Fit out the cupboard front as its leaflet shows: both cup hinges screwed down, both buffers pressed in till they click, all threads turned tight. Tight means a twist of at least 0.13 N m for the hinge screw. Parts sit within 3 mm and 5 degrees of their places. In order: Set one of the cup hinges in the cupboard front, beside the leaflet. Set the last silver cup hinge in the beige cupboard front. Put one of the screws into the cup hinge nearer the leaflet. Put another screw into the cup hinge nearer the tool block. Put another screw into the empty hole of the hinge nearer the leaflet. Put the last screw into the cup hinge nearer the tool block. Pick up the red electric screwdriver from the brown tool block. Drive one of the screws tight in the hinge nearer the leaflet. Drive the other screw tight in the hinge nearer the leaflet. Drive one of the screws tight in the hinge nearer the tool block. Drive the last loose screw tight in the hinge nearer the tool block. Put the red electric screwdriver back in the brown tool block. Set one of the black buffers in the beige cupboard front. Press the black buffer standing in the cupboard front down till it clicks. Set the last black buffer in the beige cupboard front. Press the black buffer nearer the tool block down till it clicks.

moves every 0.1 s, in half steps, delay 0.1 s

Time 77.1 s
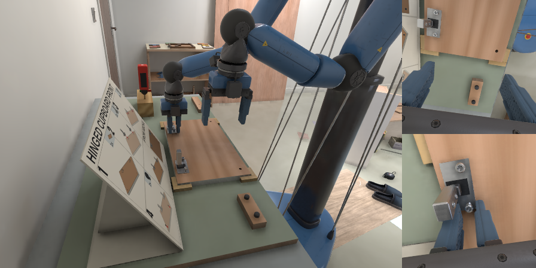C530 R477609443499600501597500524021e545527479 L517568385496600503598503522094e594534396

hold
hold
R501476497
R501450497498500501505
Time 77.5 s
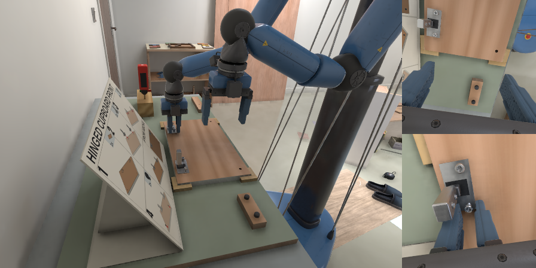C530 R477607443499600501597501524021e545527479 L517568385496600502598503522094e594534396

R492430507497500506500
R483418522495500512512
R468414549493500516500
R457418572492502518519
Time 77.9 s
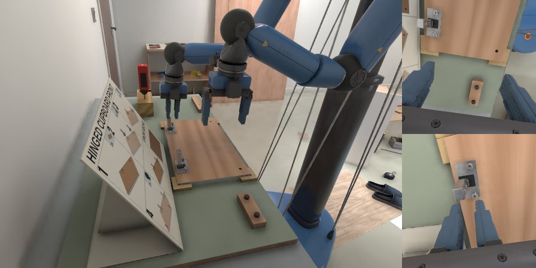C530 R473590448491600497597510524032e551531484 L517568385496600503598503522094e594534396

R451420582495502519500
R449420583498500517508
R449422586499502514500
R449424586501502513507
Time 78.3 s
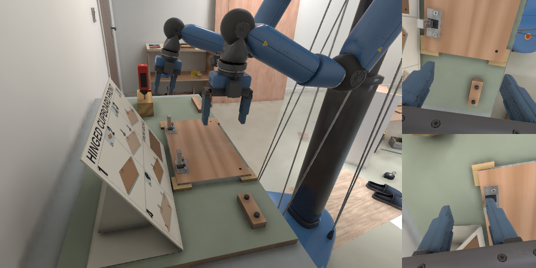C530 R462572467478597494595523522048e550532491 L517568385496600503598503522094e594534396

R450428588503502510500
R451432589506502506508
R443444592505500497500
R436462589505498485505
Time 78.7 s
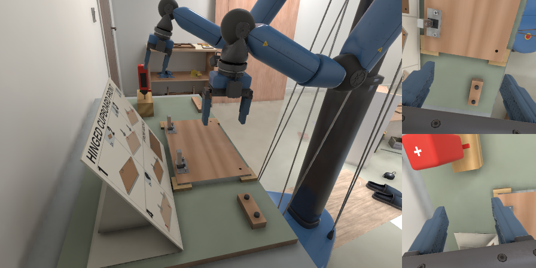C530 R450558487474597497594526522063e540527497 L517568385496600503598503522094e594534396

R441484574505498474500
R454500555506498466500
R473504532504498472500
R489502513500500481500
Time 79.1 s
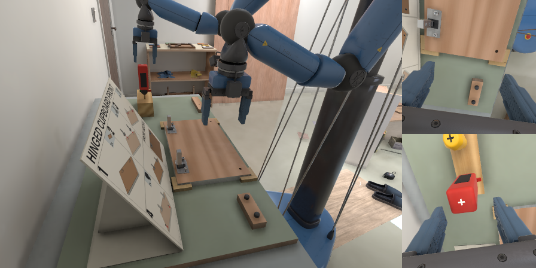C530 R439556500496600500597504524068e521511501 L516568385496600502598503522094e594534396

R499500505499500491500
hold
hold
hold
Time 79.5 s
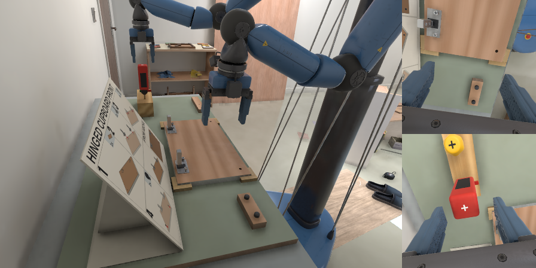C530 R439556501500600499597500524068e518509501 L517568385496600502598503522094e594534396

hold
hold
hold
R501500497
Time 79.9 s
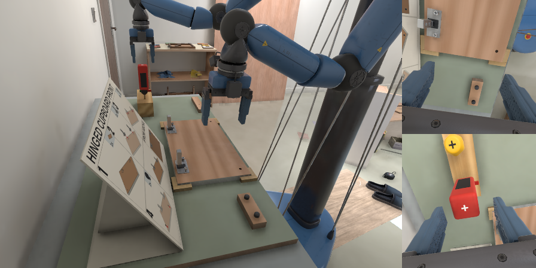C530 R439556500500600499597500524068e518509501 L517568385496600502598503522094e594534396

hold
hold
hold
R494526501501500502497
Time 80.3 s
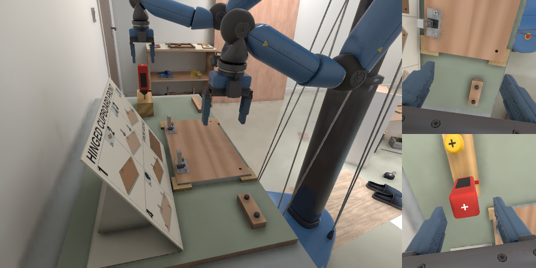C530 R439557500500600499597500524068e518509501 L517568385496600502598503522094e594534396

R488554500502502503493
R490570499500502504500
R496574500500500504490
R503564501500500500500
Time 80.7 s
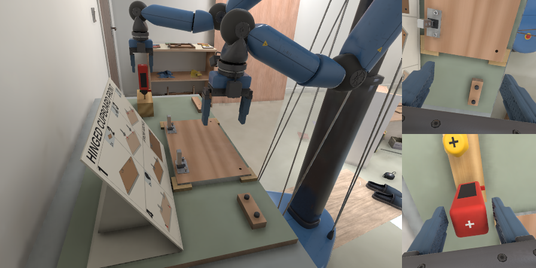C530 R437571500497600500597502524058e518509501 L517568385496600502598503522094e594534396

R503544501500500496500
R500522500
R500508500
R502504499
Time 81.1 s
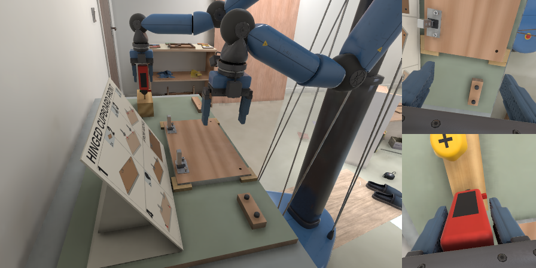C530 R437578500499600500597501524058e517507501 L517568385496600502598503522094e594534396

hold
hold
R500498500502500499460
R500498500502500499460
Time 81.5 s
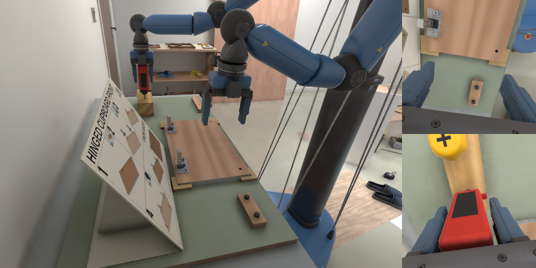C530 R437578500500600500597500524058e516507501 L517568385496600502598503522094e594534396

R500498500500500500460
hold
hold
R501500502500500500460
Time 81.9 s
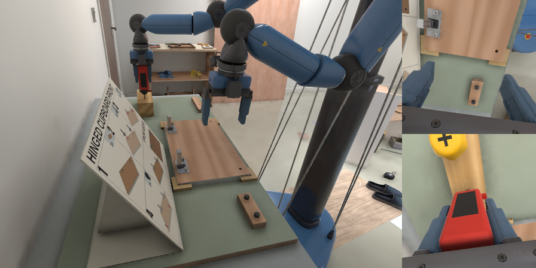C530 R437578500500600500597500524047e516507501 L517568385496600502598503522094e594534396

R503500501500500500490
R503500501500500500490
R500500500500500500490
hold
